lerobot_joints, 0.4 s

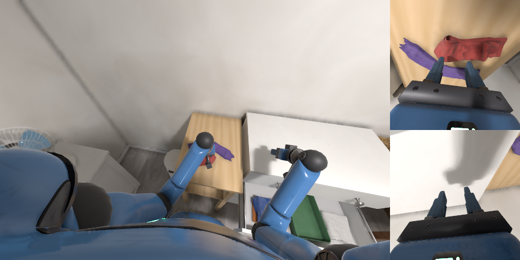R joints 23 5 129 13 -101 -16, 507 -343 456, 59 0 -81, 1 100 0, 44. L joints -29 9 115 -5 -112 36, 464 27 378, 23 -3 -97, -15 99 -7, 51. Torso joints 697. Base. Head 11 52. Camera 104 15 1054, 61 12 -78, 20 -98 0
{"right_j1.pos": 23.0, "right_j2.pos": 5.2, "right_j3.pos": 129.5, "right_j4.pos": 13.2, "right_j5.pos": -100.6, "right_j6.pos": -16.1, "right_grip.pos": 46, "left_j1.pos": -28.6, "left_j2.pos": 9.4, "left_j3.pos": 115.0, "left_j4.pos": -5.0, "left_j5.pos": -111.8, "left_j6.pos": 35.6, "left_grip.pos": 54, "t1.pos": 697.1, "forward.pos": 0.0, "left.pos": 0.0, "turn_left.pos": 0.0, "pan.pos": 11.5, "tilt.pos": 51.6}

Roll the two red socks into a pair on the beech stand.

{"right_j1.pos": 23.1, "right_j2.pos": 5.2, "right_j3.pos": 129.4, "right_j4.pos": 13.3, "right_j5.pos": -100.6, "right_j6.pos": -16.1, "right_grip.pos": 46, "left_j1.pos": -30.4, "left_j2.pos": 10.5, "left_j3.pos": 113.1, "left_j4.pos": -6.0, "left_j5.pos": -112.0, "left_j6.pos": 32.6, "left_grip.pos": 64, "t1.pos": 697.1, "forward.pos": -0.1, "left.pos": 0.0, "turn_left.pos": 0.0, "pan.pos": 11.5, "tilt.pos": 51.6}
